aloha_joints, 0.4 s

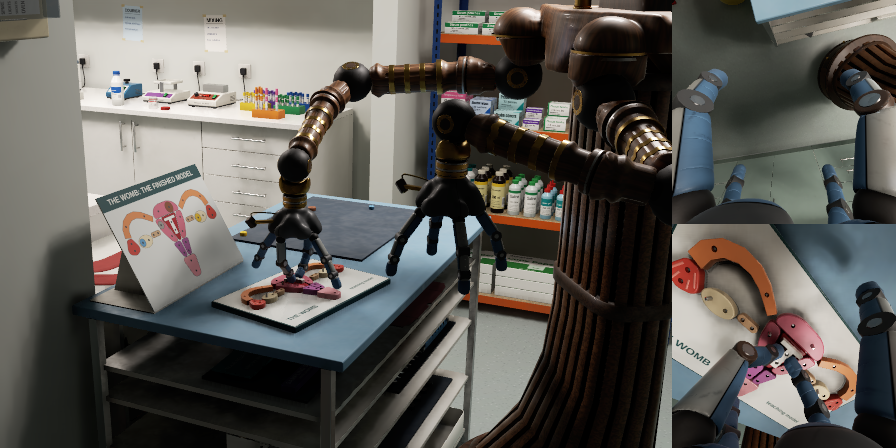R joints 24 88 -112 88 89 -68 -162, 713 -63 48, 0 0 -100, -70 -72 0, 8, tips 0 -14 179, 127 0 172, 0 13 178, -126 0 172. L joints 86 78 -83 131 85 -103 132, 479 432 234, 0 0 -100, -2 -100 0, 195, tips 0 110 179, 110 0 179, 0 -110 179, -110 0 179. Torso joints 401. Base. Camera 964 1904 774, -17 -94 -29, -98 17 1
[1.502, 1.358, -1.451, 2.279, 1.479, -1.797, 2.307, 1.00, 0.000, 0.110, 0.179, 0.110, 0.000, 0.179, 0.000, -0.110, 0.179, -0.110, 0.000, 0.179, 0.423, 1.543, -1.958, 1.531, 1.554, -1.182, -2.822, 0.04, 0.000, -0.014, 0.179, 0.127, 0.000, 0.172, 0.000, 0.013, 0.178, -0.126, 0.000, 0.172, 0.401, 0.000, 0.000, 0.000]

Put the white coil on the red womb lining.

[1.502, 1.358, -1.451, 2.279, 1.479, -1.797, 2.307, 1.00, 0.000, 0.110, 0.179, 0.110, 0.000, 0.179, 0.000, -0.110, 0.179, -0.110, 0.000, 0.179, 0.424, 1.543, -1.958, 1.532, 1.553, -1.182, -2.822, 0.04, 0.000, -0.014, 0.179, 0.127, 0.000, 0.172, 0.000, 0.014, 0.179, -0.126, 0.000, 0.172, 0.401, 0.000, 0.000, 0.000]
